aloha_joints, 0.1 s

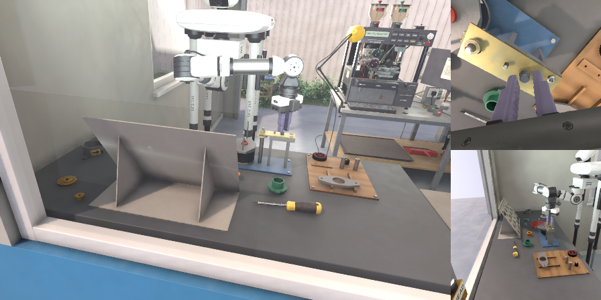R joints 9 105 -81 108 -73 93 54, 554 337 163, 0 0 -100, -72 69 0, 19. Torso joints 625. Base. Camera 1536 324 517, -89 -18 -43, -22 97 4
[0.163, 1.836, -1.416, 1.890, -1.269, 1.629, 0.950, 0.17, 0.625, 0.000, 0.000, 0.000]

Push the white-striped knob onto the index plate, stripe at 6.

[0.100, 1.859, -1.402, 1.833, -1.247, 1.653, 0.936, 0.17, 0.624, 0.000, 0.000, 0.000]
